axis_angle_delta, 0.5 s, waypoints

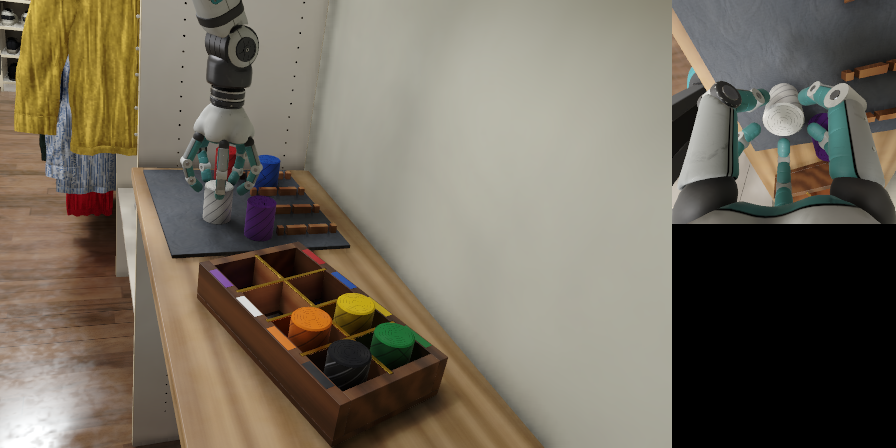R 501 257 82, 0 0 -100, 49 -87 0, 64, tips 0 -40 146, 38 -12 147, 24 33 146, -24 32 146, -38 -12 147. Base. Camera 358 -755 503, 32 85 -42, 95 -28 16

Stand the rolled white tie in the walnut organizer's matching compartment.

position: -0.1 0.0 -0.4; rotation: 0.45 -0.89 0.02 0.1; gripper: 5.0; thumb: 0.0 0.6 0.0; index: -0.6 0.2 0.0; middle: -0.3 -0.5 0.0; ring: 0.3 -0.5 0.0; little: 0.6 0.2 0.0
base: 0.0 0.0 0.0
